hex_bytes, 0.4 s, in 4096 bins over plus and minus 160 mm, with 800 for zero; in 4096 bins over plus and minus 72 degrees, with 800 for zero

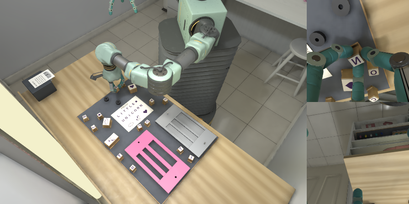R -181 646 1112, 0 100 0, 13 0 -99, 142, tips 0 -82 147, 71 41 147, -71 41 147. L -205 824 668, 0 100 0, -81 0 59, 16, tips 0 14 146, 15 -8 147, -15 -8 147. Base. Camera 882, -1 82 57, 100 1 0

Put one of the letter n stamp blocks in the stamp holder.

8028047FF8008008000008008008008008008008008008007EC4036DC80C7F8823FDD800800800800800800800800800800800800
